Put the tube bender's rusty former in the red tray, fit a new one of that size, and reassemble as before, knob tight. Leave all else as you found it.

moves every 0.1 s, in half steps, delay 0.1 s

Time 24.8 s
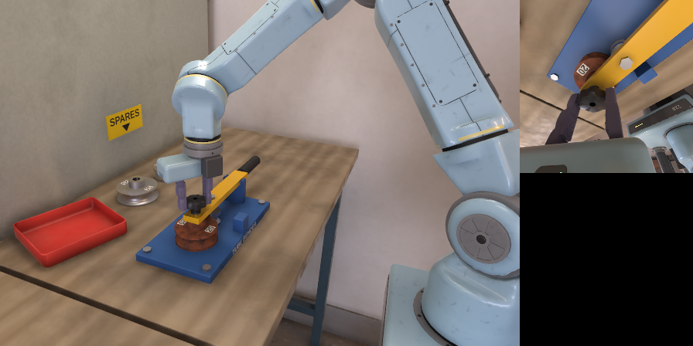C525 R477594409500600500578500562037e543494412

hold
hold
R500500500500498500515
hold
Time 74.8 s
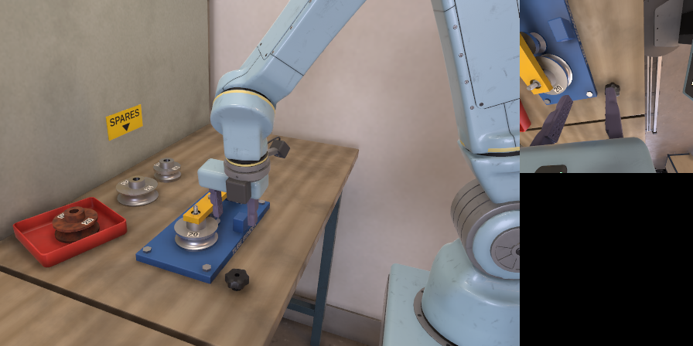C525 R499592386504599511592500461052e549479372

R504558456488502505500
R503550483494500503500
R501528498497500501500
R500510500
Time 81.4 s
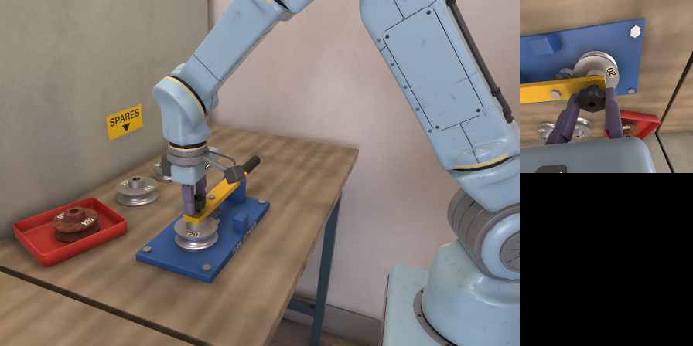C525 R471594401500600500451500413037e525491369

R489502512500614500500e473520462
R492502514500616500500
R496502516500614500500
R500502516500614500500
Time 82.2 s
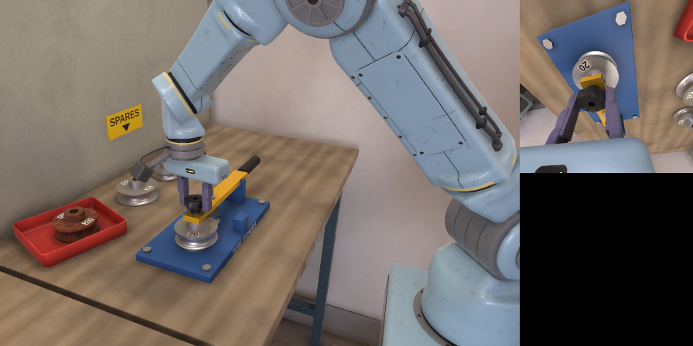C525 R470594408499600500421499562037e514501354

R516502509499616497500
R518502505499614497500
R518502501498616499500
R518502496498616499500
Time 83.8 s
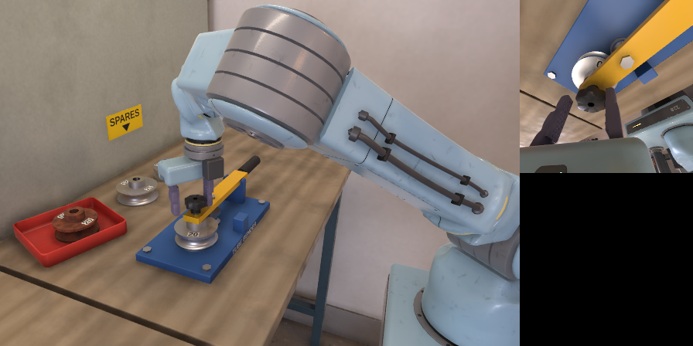C525 R478594408500600500582500557052e503521334

R497500510500460500500
R494498522500412500500e515458543
R489496524500386500500e521450553
R480498514499380502500e522450554
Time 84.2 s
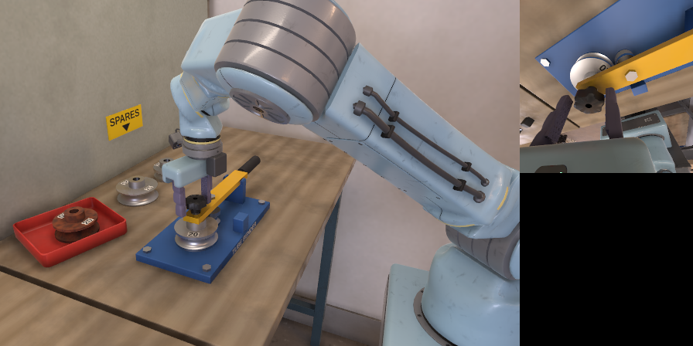C525 R476594411500600500540500592052e506514341

R475498504499384502500
R475500500500384500500
R476500493500382500500
R477500487500380500500
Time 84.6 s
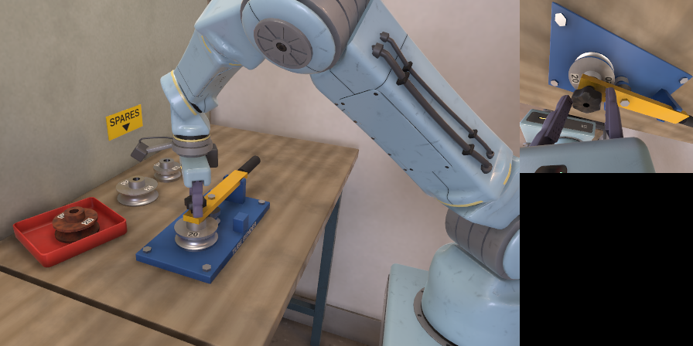C525 R471594411500600500453500588052e511505352

R480498482500384500500
R485498478500382500500
R490500476500382500500
R496500475500382500500
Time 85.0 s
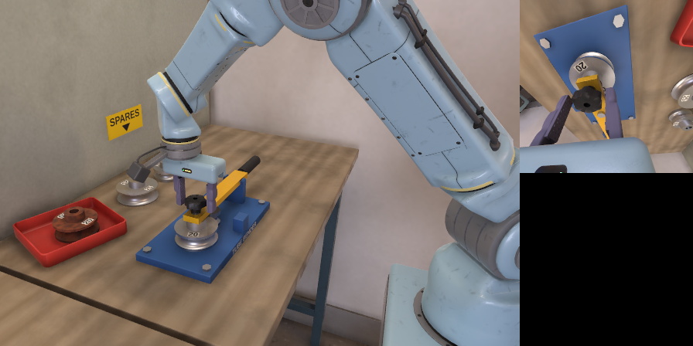C525 R467594407500600500402500519052e516498359

R500500475500382500500
R507500476500384500500e525478525
R515500478498380499500e527478525
R518500480498382499500
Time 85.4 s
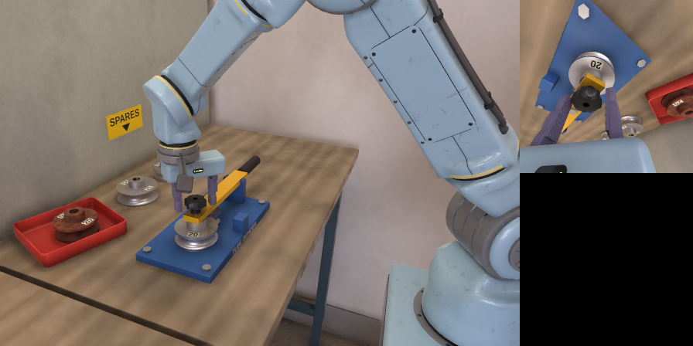C525 R468594402500600500417500444052e521494364

R522500485500382500500
R525500489500382500500
R525500496500382500500
R526500503500382500500
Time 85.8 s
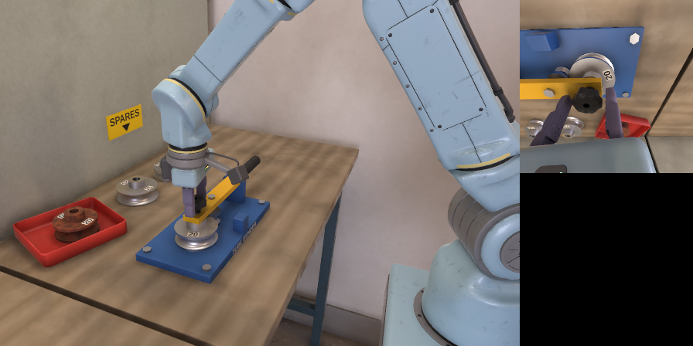C525 R474594399500600500502500400052e529489373

R526500508500382500500
R524500511500386500500
R516500516500390500500
R514500520500390500500
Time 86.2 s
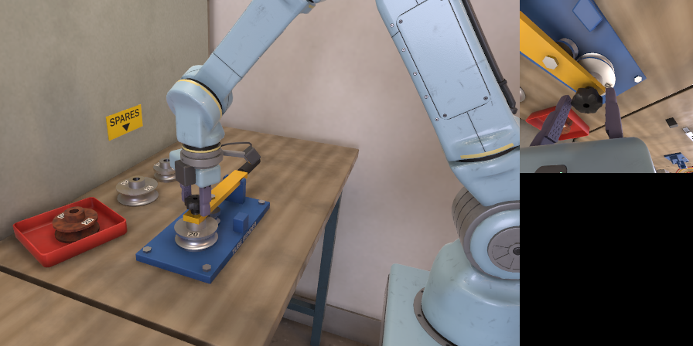C525 R478594401500600501578500437052e534487381

R511500522498392499500
R506500522498392499500
R499500522500392500500e508504534
R489500519500390500500e502508533
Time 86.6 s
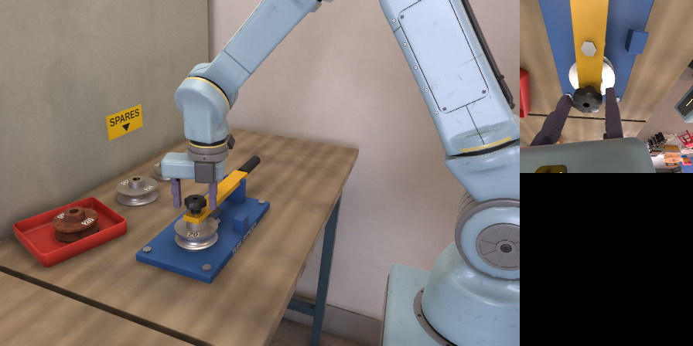C525 R480594406500600500599500514052e537487390

R482500515500402500460
R488502509500442500460
R499500502500482500460
R500500500500500500460
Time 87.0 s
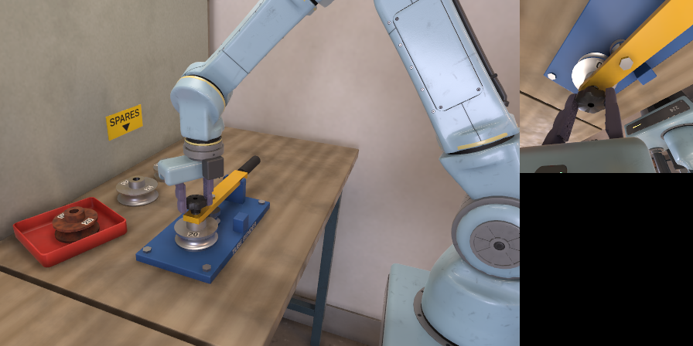C525 R477595408500600501582500558038e537489394

hold
hold
R502500497500514500500
R505500491500558500500
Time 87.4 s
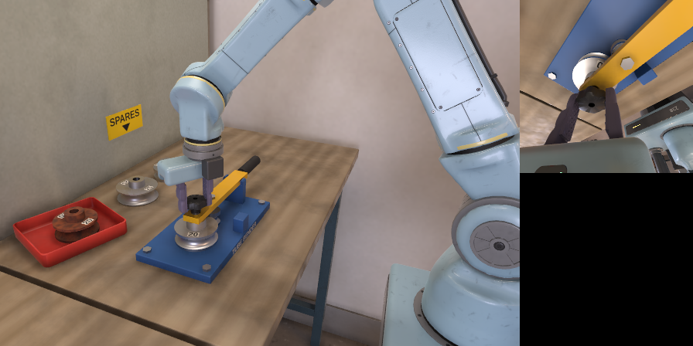C525 R477595408500600501584500554037e537489394

R506500485499596502500
R503500483499610502500
R499500481500612500500
R494500483500614500500
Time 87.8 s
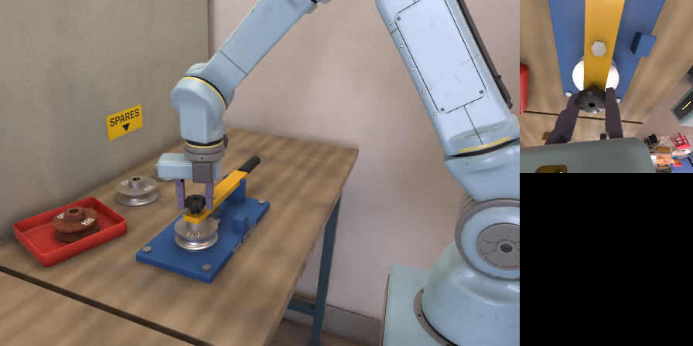C525 R478595405500600500599500490037e536488389

R491500483499614502500
R487500486500614500500e482502455
R485500489500614500500
R483500493502614501500
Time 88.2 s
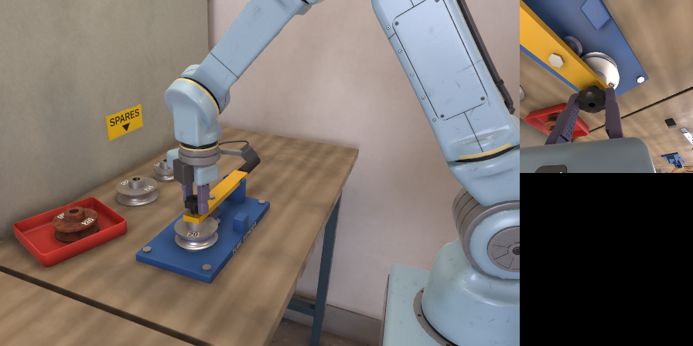C525 R476595401500600500548500412037e531488378

R481500496500616500500
R481498501500620500500
R481498505502618501500
R483498509500618500500
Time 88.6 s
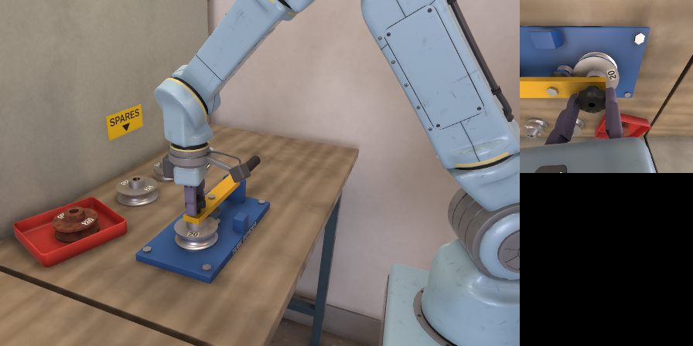C525 R472595401500600500462500407037e526491370

R486498513500618500500
R489498515501618498500e470522460
R493498517501618498500e470524460
R498498520501618498500e472524464
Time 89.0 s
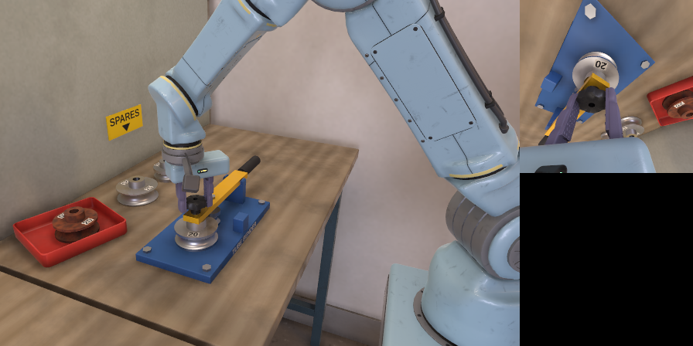C525 R469595404500600500404500472037e520495363

R503498520501618498500e472524464
R505498519501616498500e474526465
R511498518501618498500e475528463
R514498515499616497500e474530460
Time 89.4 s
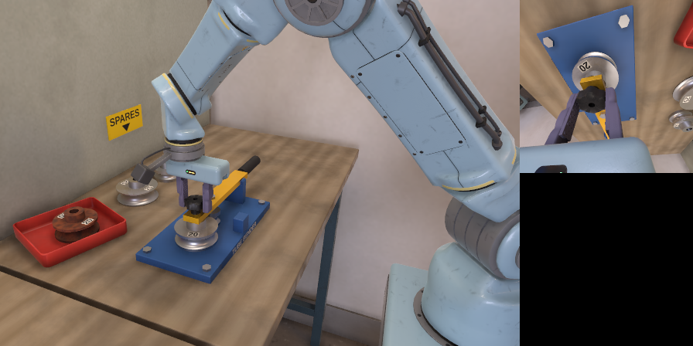C525 R469595408499600500412499548037e516499357

R516498512499620497500
R518500508499616497500
R520500505498616499500
R521500500498618499500
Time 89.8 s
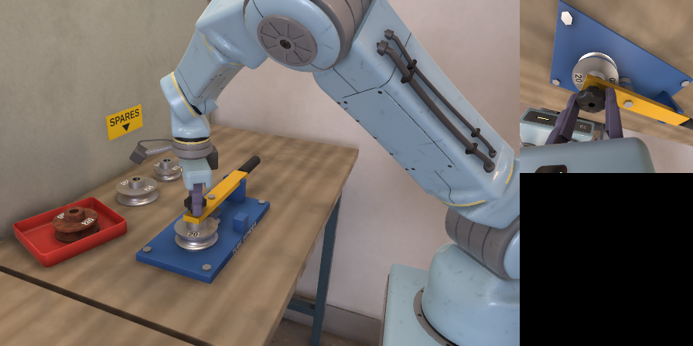C525 R473595410499600500493500600037e509508346

R521500496499620497500
R518500492499618497500
R516500488500614500500
R509498492500578500500
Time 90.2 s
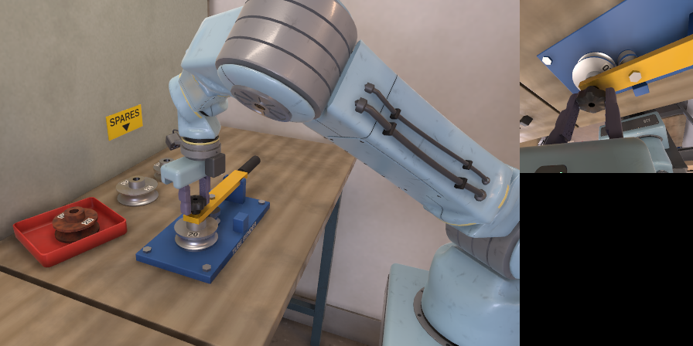C525 R477595409500600500566500575037e505516338

hold
R501498498500506500500
hold
hold
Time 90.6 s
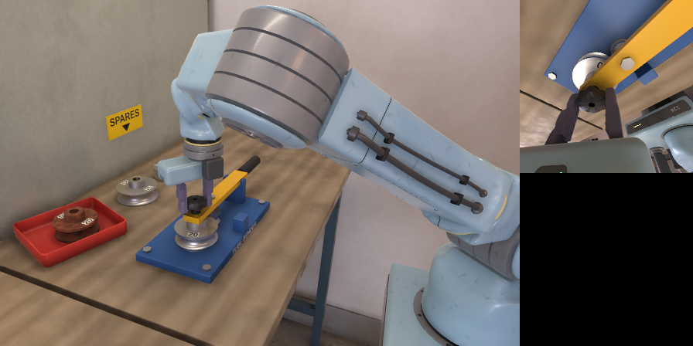C525 R477595408500600500583500556037e503521334

R500498500500498500515
hold
hold
hold
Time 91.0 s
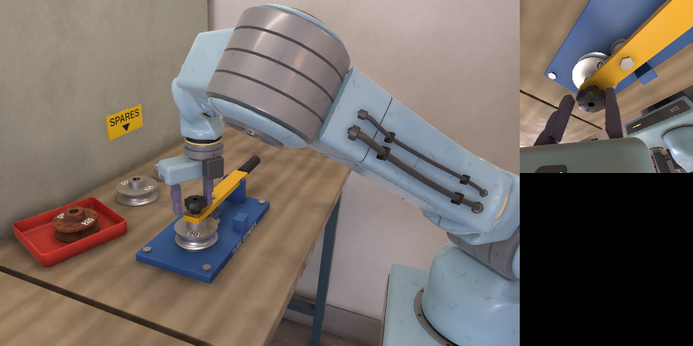C525 R477594408500600500582500557052e503521334

R500500500500496500500
R497502510500460500500
R495502520500414500500
R490500522500388500500
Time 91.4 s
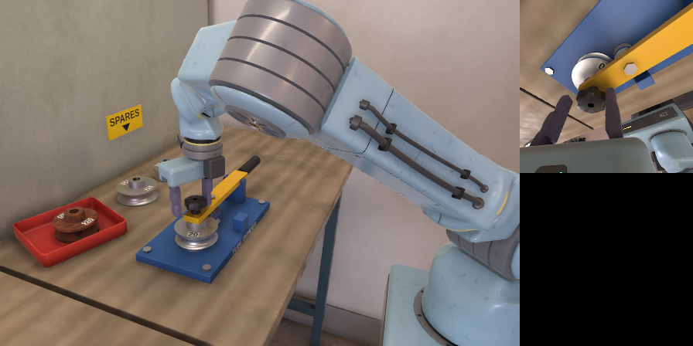C525 R477595410500600500560500580052e505516339

R480498514500382500500
R475498504500382500500
R473500499500382500500e520466541
R474500492500382500500e520470539
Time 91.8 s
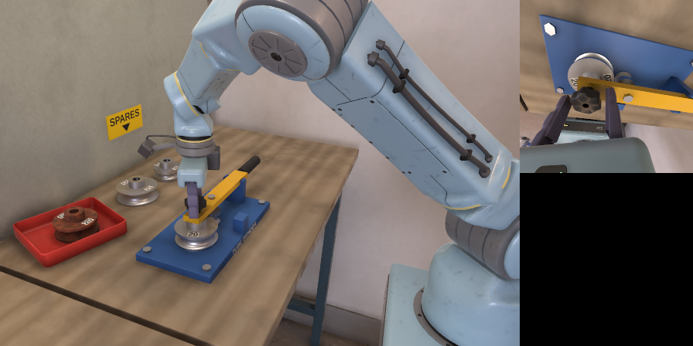C525 R472595412500600500475500597052e509507349

R477500487500382500500e522470538
R482498483500380500500e525470537
R485498478498380499500e524472534
R490500476498382499500
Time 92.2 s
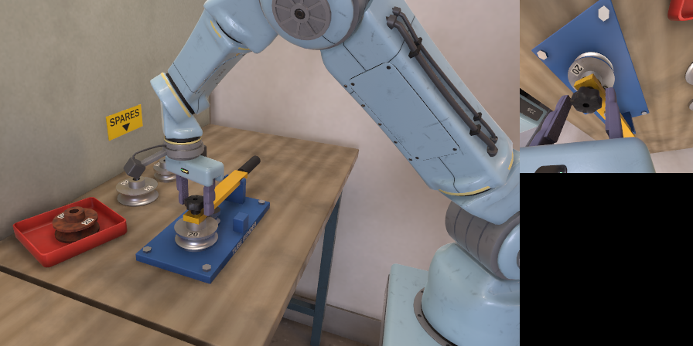C525 R468595408500600500409500541052e515500357

R496500475499382502500
R503500474499382502500
R508498474500380500500
R513500477500382500500
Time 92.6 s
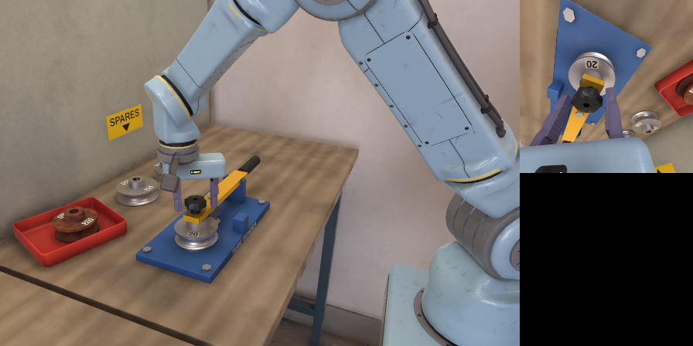C525 R468595403500600500411500454052e521494365

R518500480500382500500
R522500485500382500500
R524500490500384500500
R525500496500382500500
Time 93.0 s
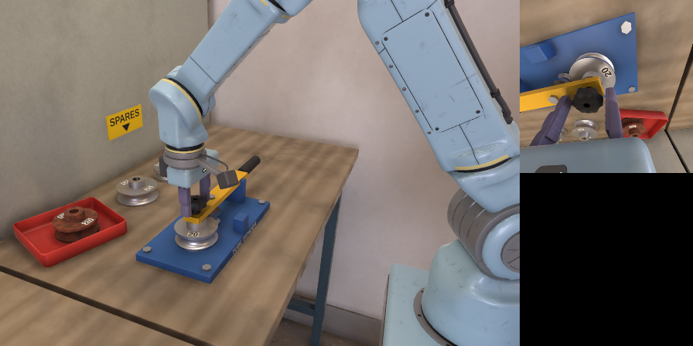C525 R472595399500600500481500402052e527490372

R525500500500384500500e525486528
R524500507500384500500
R523500513500386500500
R520500518500388500500
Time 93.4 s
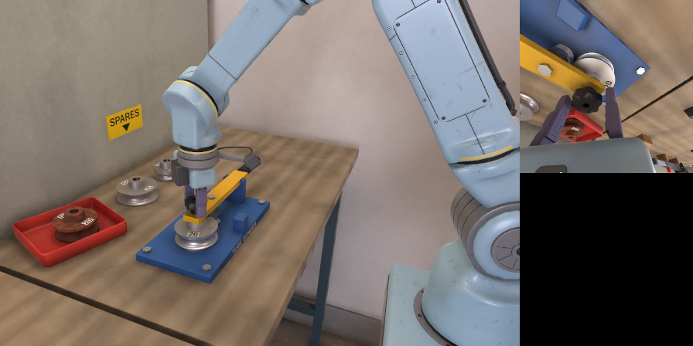C525 R478595401500600500564500423052e533487380

R514500520500388500500
R511500522500390500500
R505500524500392500500
R497500521500394500500
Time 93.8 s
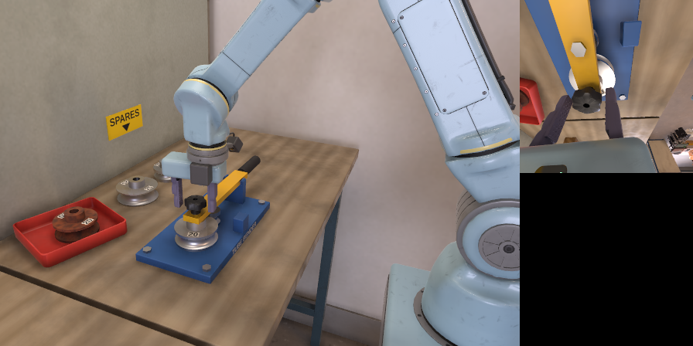C525 R480595405500600500599500486052e536487386

R487500518498388499500
R485500514498404499460
R491500508500448500460
R497500501500486500460
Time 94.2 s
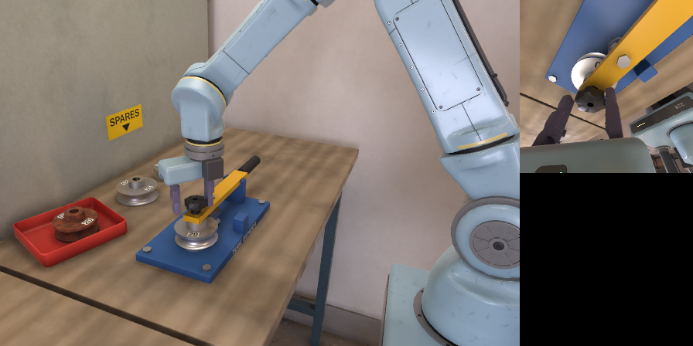C525 R478595408500600500582500557039e537489396

R500500500500498500461
hold
hold
R502500497500520500500
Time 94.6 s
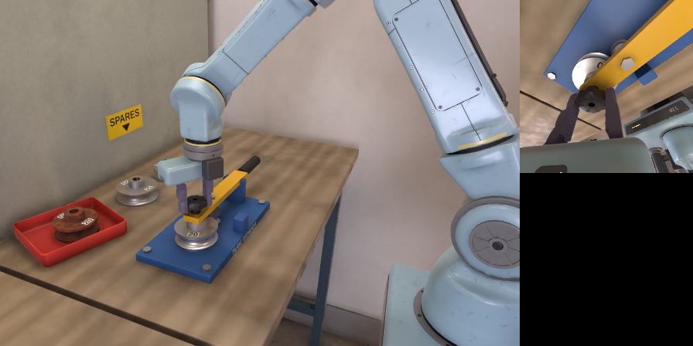C525 R477595408500600500582500558037e537489396

R505500491500564500500e493494471
R504500484500598500500e491492458
R501500482500612500500e490492457
R498500483500614500500
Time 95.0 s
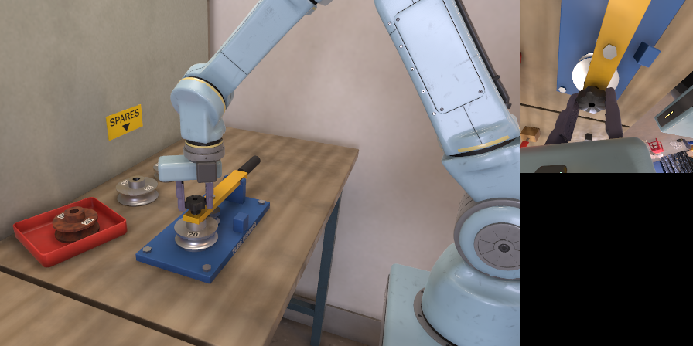C525 R478595405500600500600500498037e535488388

R494500483500612500500
R490500485500612500500
R488500489502612501500
R485500489502614501500
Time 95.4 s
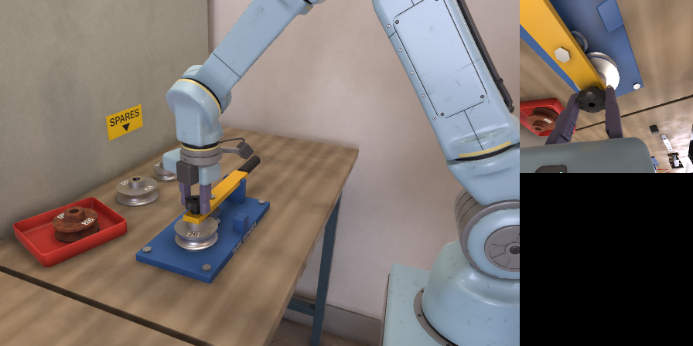C525 R477595402500600500572500430037e533488382

R482500495500614500500
R483500497500614500500
R480500503500618500500e474514457
R483500506500620500500
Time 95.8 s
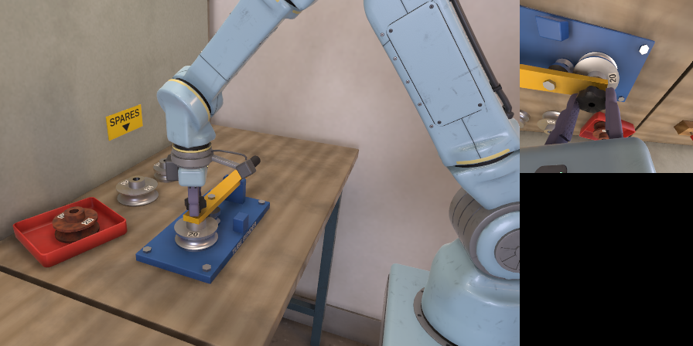C525 R473595401500600500493500400037e529489375

R483500509501620498500
R486500513501620498500
R488500516501618498500
R494500519501618498500
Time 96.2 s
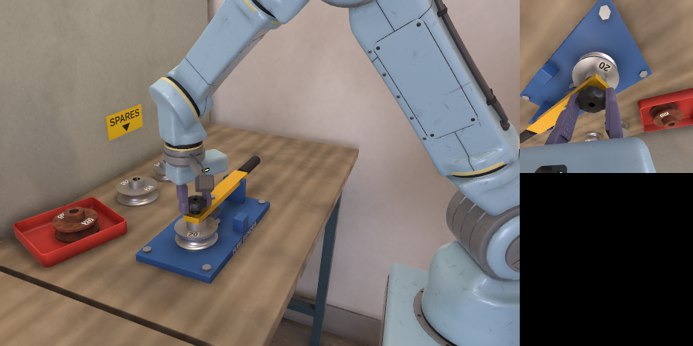C525 R469595403500600500412500453037e521494365

R498500520501618498500
R503500520501618498500
R505500519501618498500e470530460
R510500519501620498500e469532457
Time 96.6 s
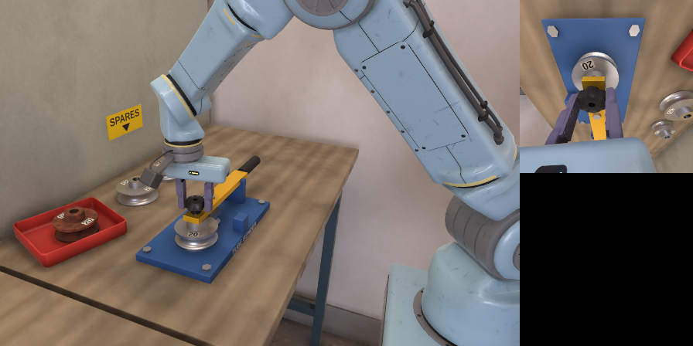C525 R469595407499600500408499540037e516499357

R513500514499620497500e471534458
R515500513499618497500
R518500508499616497500
R519500504498618499500
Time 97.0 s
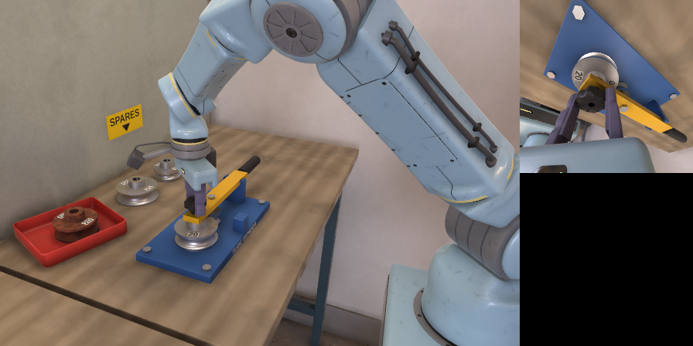C525 R472595410500600500474500597037e510506348

R519500499500618500500
R518500496500620500500
R516500493499620497500
R515500490499614497500
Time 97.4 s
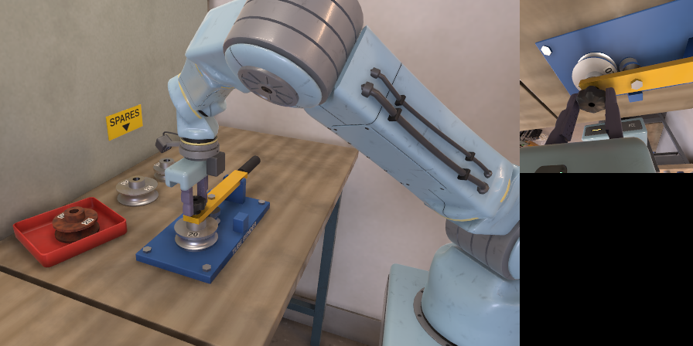C525 R476595409500600500559500581037e505516338

R508500493500574500500
R501500498502526501500
hold
R499500502
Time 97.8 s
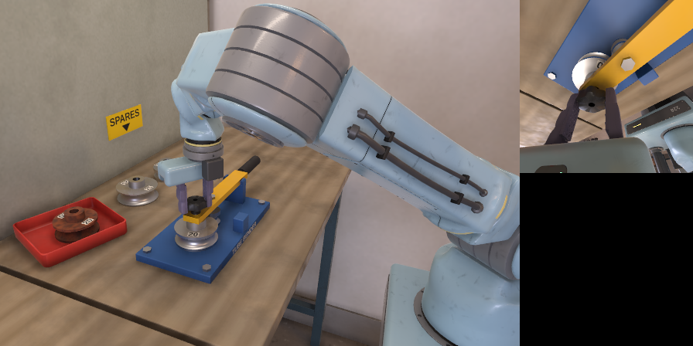C525 R477595408500600500582500557037e503521335

R500500500500500500500
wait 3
R500500500500500500515
hold
hold
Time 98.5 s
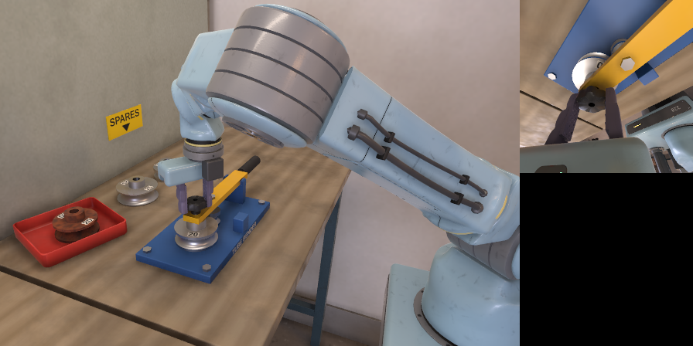C525 R477595408500600500583500556040e503521335

hold
R500500500500498500500
R498500508500466500500
R496500519500420500500
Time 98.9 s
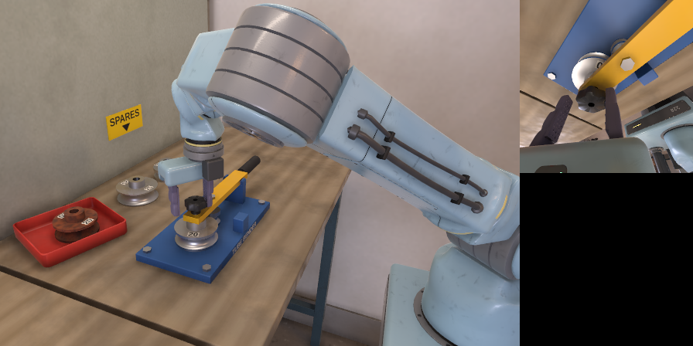C525 R477595409500600500576500565052e504520336

R490500522500394500500
R482500515500390500500
R478500506500388500500
R477498501500388500500
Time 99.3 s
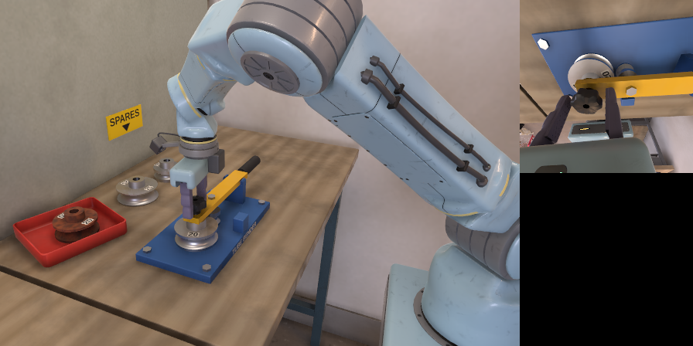C525 R474595412500600500505500600052e508509347

R475498495499388502500
R477500492499388502500
R480500486500390500500
R483500481500388500500
